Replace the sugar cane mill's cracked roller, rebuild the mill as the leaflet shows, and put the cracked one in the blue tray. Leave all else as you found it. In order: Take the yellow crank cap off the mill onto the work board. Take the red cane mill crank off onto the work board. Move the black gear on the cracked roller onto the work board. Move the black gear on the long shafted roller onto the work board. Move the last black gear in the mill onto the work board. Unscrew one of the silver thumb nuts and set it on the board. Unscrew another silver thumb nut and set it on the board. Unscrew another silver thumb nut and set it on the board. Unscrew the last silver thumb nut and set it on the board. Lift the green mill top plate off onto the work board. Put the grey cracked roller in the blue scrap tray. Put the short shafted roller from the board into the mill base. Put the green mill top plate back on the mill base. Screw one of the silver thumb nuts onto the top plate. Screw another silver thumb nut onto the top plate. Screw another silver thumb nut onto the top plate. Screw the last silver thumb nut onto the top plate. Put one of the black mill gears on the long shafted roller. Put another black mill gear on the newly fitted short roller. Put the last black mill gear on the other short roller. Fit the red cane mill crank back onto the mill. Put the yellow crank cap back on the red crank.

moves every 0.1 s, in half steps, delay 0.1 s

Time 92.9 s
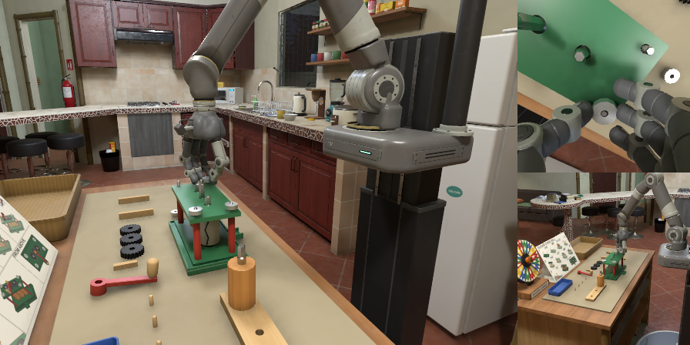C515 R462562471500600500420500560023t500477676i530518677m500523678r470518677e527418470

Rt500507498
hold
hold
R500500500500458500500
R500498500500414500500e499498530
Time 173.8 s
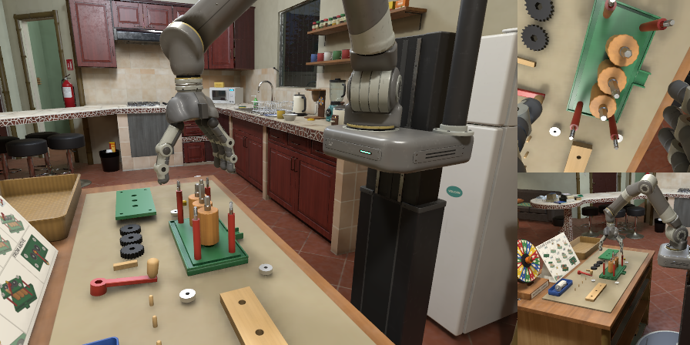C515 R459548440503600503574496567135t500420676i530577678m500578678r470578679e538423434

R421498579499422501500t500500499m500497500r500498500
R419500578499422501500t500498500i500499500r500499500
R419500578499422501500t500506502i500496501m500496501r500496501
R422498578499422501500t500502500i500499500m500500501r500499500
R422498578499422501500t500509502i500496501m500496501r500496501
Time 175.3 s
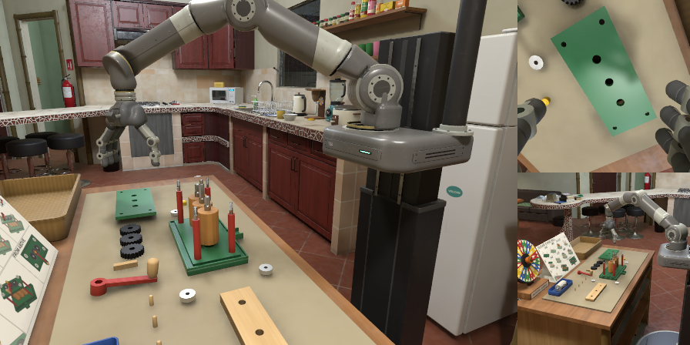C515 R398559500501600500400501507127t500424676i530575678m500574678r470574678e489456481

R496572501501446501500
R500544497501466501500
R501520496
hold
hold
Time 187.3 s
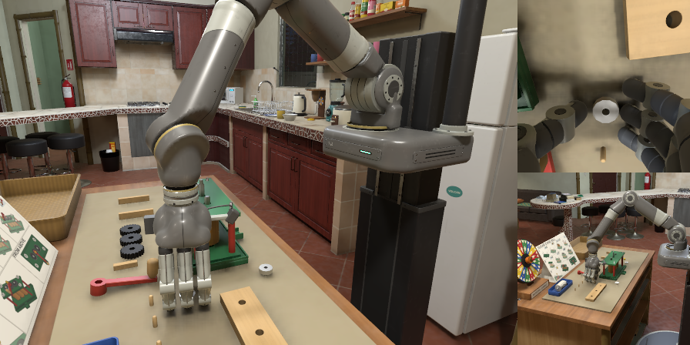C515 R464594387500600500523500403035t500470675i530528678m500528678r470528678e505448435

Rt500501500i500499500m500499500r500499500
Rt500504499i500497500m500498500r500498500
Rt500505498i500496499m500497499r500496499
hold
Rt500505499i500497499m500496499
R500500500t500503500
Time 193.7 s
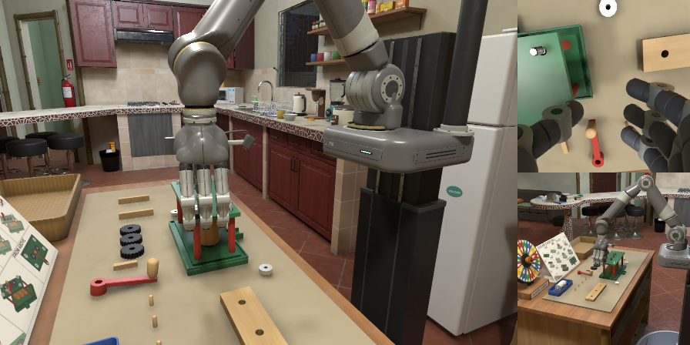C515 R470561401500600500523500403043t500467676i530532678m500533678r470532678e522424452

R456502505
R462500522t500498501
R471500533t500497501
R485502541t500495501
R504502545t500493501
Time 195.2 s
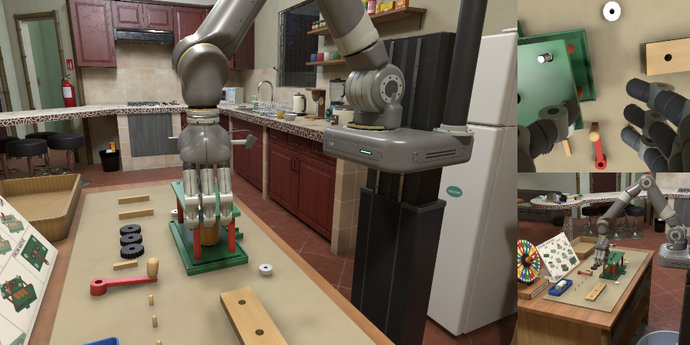C515 R472562403501600500522500403047t500462676i530532678m500533678r470532678e523424453

R450500488t500504500
R453500505
R462500522t500499501
R472500532t500498501
R488502541t500496501
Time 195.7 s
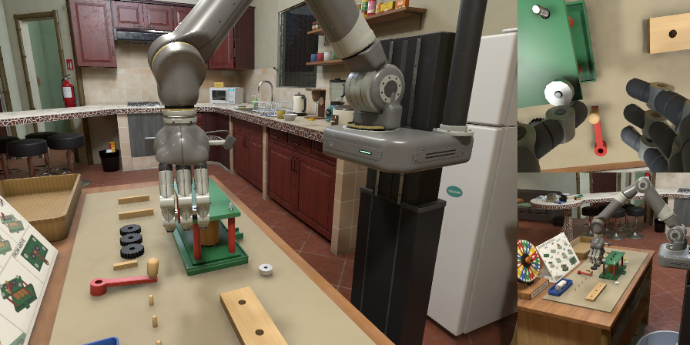C515 R462562403500600500523500403039t500471675i530532678m500533678r470532678e517428452

R502502547t500494501
R520502542t500493501
R534502531t500493501
R526500514t500496501
hold
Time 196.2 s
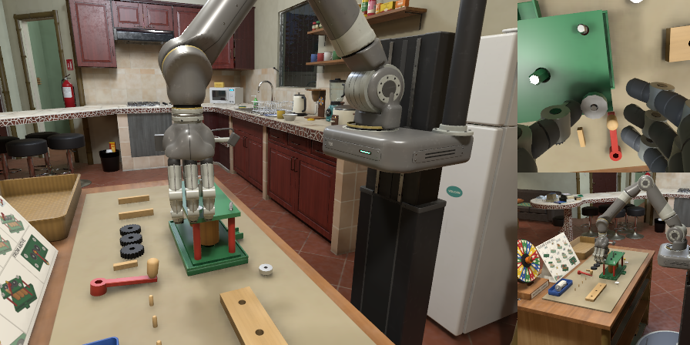C515 R464562412500600500524500403046t500463676i530532678m500533678r470532678e519425457

R500500500
Rt500501500
R504500501t500502500
R521500501t500503499
R535500498
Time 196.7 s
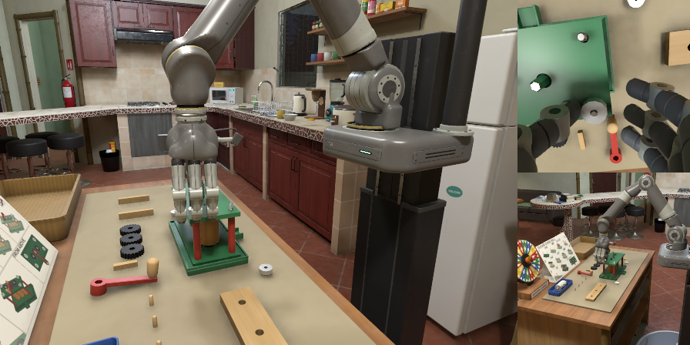C515 R466562412500600500523500403046t500463677i530532678m500533678r470532678e520424457

R539500482
R531500466
R513500457
R496500455
R480500461
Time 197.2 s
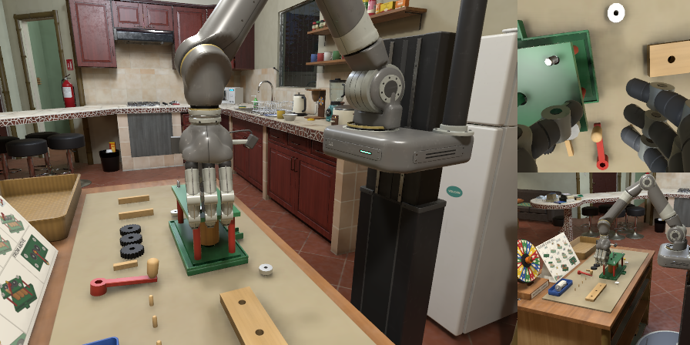C515 R473562405500600500523500403045t500465676i530532678m500533678r470532678e523423454

R463500469
R455500487
R453502505
R464500523
R477500539
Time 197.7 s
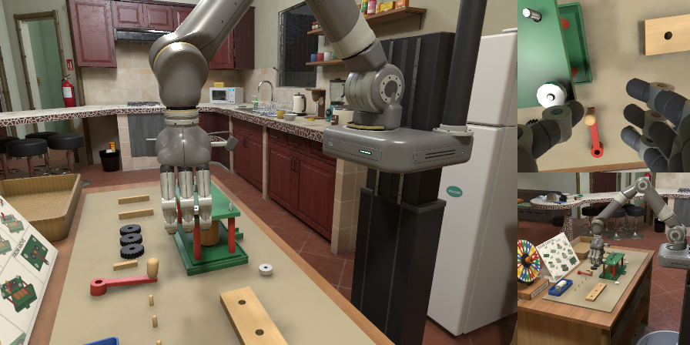C515 R463562401501600500523500403043t500466675i530532678m500533678r470532678e518428451

R492500543
R506500545t500497501
R522500538
R536502529t500497501
R543500511
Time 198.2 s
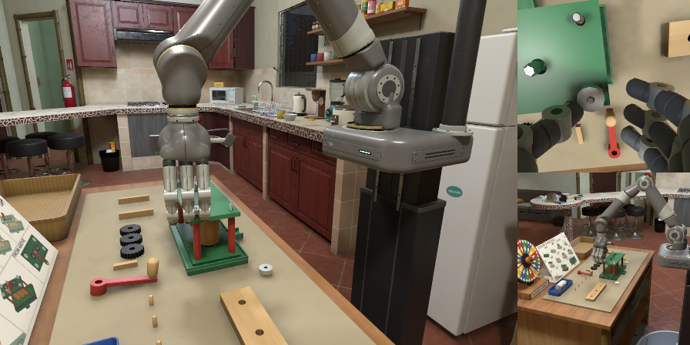C515 R462562411500600500524500403045t500465676i530532678m500533678r470532678e518426456

R545500496
R538500481
R529500467t500502500
R512500459t500503500
R498500456t500504499
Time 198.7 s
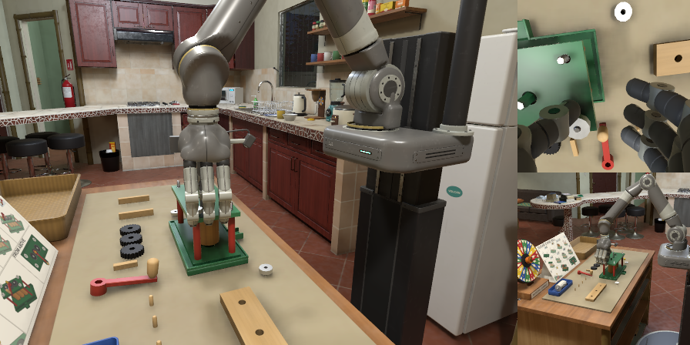C515 R472562408500600500523500403048t500461677i530532678m500533678r470532678e523423455

R480500461t500505499
R463500469t500505499
R453500488
R456502505
R462500519
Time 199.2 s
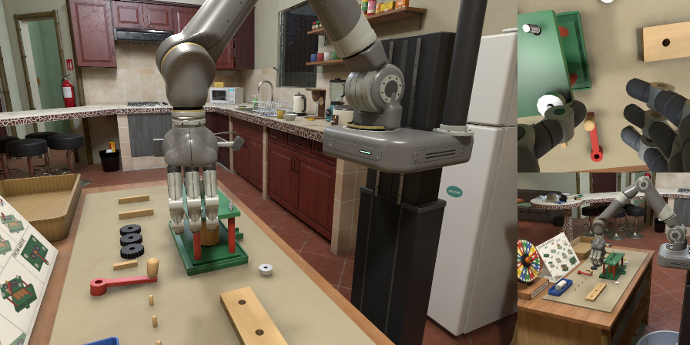C515 R465562400500600500523500403040t500469675i530532678m500533678r470532678e519427451

R472502532t500497501
R487502543t500495501
R502502547t500494501
R520500539t500493501
R536502529t500494501
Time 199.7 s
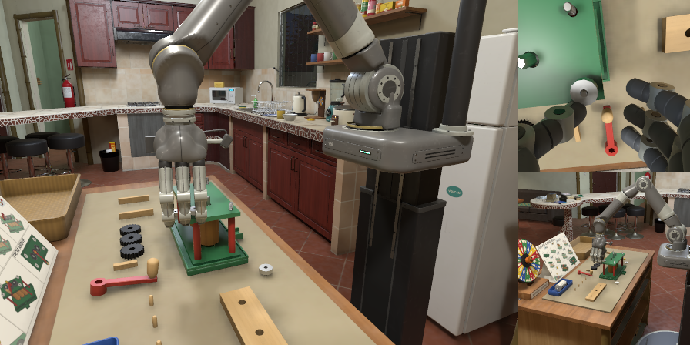C515 R461562409500600500524500403042t500467676i530532678m500533678r470532678e517427455

R544500512t500496501
R545500496t500499500
R535500481
R526500470t500502499
R512500462t500503499
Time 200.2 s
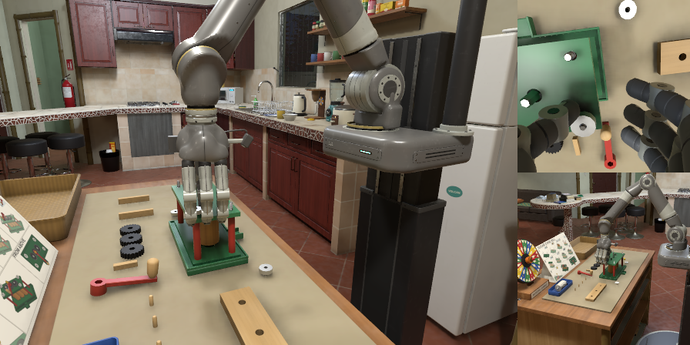C515 R471562410500600500523500403049t500461677i530532678m500533678r470532678e522423456

R496500458t500505499
R478500462t500506499
R463500469t500506499
R449500487
R453500505
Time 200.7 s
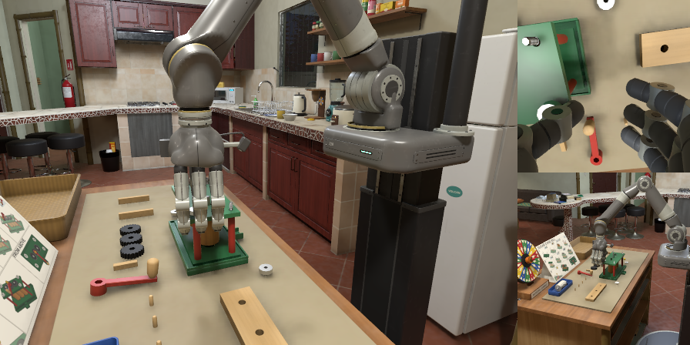C515 R468562400500600500523500403042t500467675i530532678m500533678r470532678e520426451

R462500522t500499501
R472500532t500498501
R488500541t500496501
R502502547t500494502
R522502541t500493502
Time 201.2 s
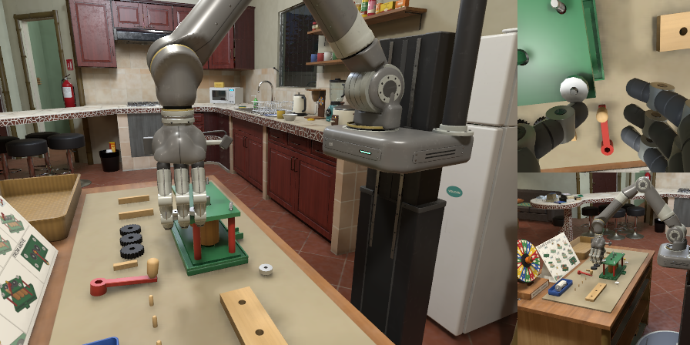C515 R460562407500600500524500403039t500470675i530532678m500533678r470532678e517427454

R533502532t500493502
R527502515t500496501
hold
Rt500499500
hold
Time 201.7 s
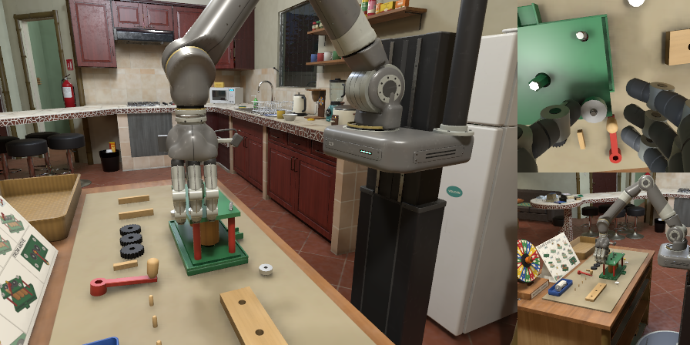C515 R465562412500600500523500403046t500463677i530532678m500533678r470532678e520424457

R500500503t500500499
R497500509t500501499
R496500516t500505499i500497500m500497500r500497500
R497500514t500504499i500499500m500498499r500498499
R497500509t500503500i500498500m500497500r500497500
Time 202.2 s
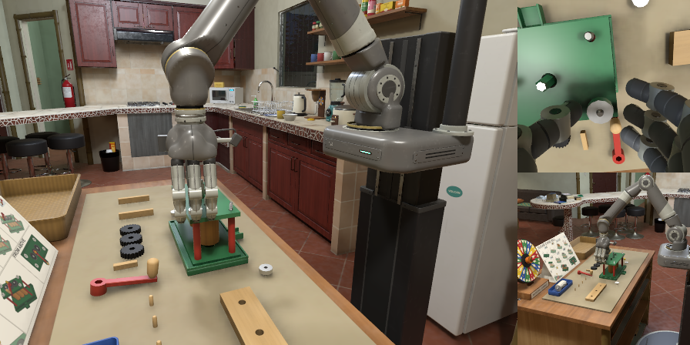C515 R464562414500600500523500403043t500465676i530531678m500532678r470531678e520424458

Rt500502500
Rt500505499i500498500m500497500r500497500
Rt500501500i500499500m500499500r500499500
Rt500504499i500498499m500498499r500498499
Rt500506499i500496499m500496499r500496499
Rt500502500i500498500m500497500r500497500
Rt500508501i500491501m500496501r500496501
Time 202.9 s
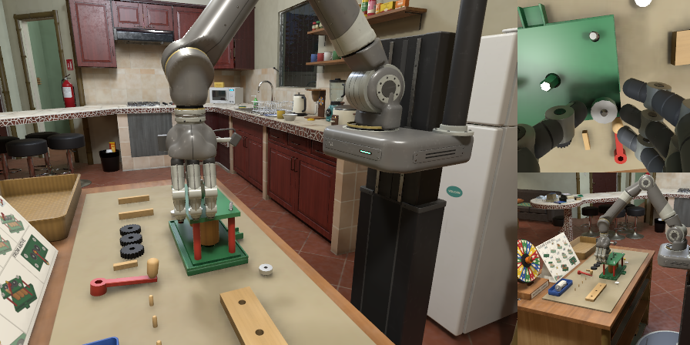C515 R464562415500600500523500403034t500470675i530528677m500528678r470527677e520424458

Rt500502501m500497501r500497501
Rt500503500i500496500m500495500r500496500
Rt500499500i500497500m500494500r500495500
Rt500503499i500500499m500498499r500499499
Rt500506498i500498499m500497498r500498499
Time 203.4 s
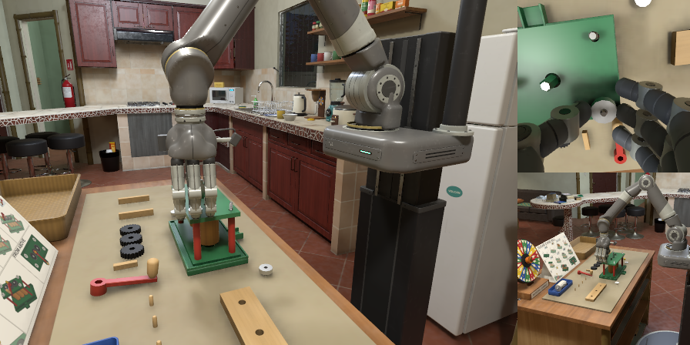C515 R464562415500600500523500403026t500474676i530521678m500523679r470521678e520424458

R500500503500506500500t500509497i500497499m500496498r500498499
R501500501500536500500
R500498500500568500500t500507498
R501498499500584500500i500498500m500494499
R501500499500586500500m500493498r500499500
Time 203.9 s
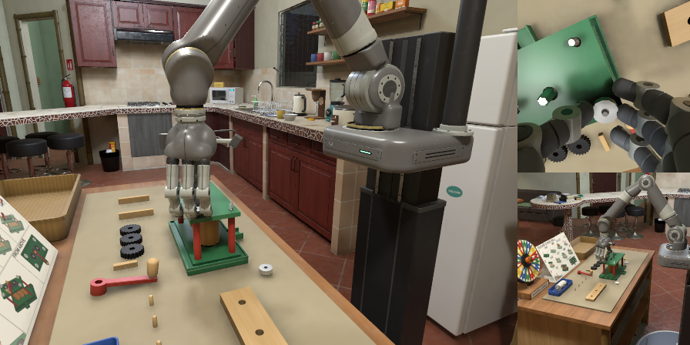C515 R464562415500600500489500401024t500477675i530518677m500524678r470519677e521424457

R503500497500586500500
R503500497500580500500t500505499m500494499
R504500496500550500500t500502500m500498500
R500500497501518501500t500499500i500501500m500501500r500501500
Rt500498500i500503500m500503500r500503500
